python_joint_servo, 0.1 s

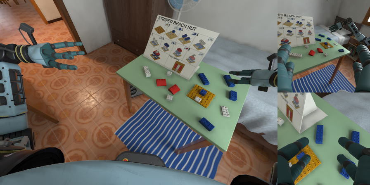R joints 9 44 23 106 61 -79 73, 542 -437 894, 74 20 -65, 25 -97 -1, 51, tips 19 -34 131, 19 34 131, -19 34 131, -19 -34 131. L joints 11 42 27 107 -58 90 -126, 431 280 1030, 29 -95 -13, -93 -31 21, 112, tips 19 66 131, 19 -66 131, -19 -66 131, -19 66 131. Torso joints 570. Base. Camera 124 9 1260, 58 7 -81, 12 -99 0
right.servo_j([0.151, 0.759, 0.409, 1.850, 1.059, -1.376, 1.276])
right.gripper.move(0.051)
right.move_thumb(0.019, -0.034, 0.131)
right.move_index(0.019, 0.034, 0.131)
right.move_middle(-0.019, 0.034, 0.131)
right.move_ring(-0.019, -0.034, 0.131)
left.servo_j([0.191, 0.740, 0.475, 1.868, -1.014, 1.564, -2.197])
left.gripper.move(0.112)
left.move_thumb(0.019, 0.066, 0.131)
left.move_index(0.019, -0.066, 0.131)
left.move_middle(-0.019, -0.066, 0.131)
left.move_ring(-0.019, 0.066, 0.131)
torso.move(0.570)
base.move(0.000, 0.000, 0.000)

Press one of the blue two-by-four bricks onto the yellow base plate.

right.servo_j([0.100, 0.733, 0.435, 1.897, 0.888, -1.334, 1.439])
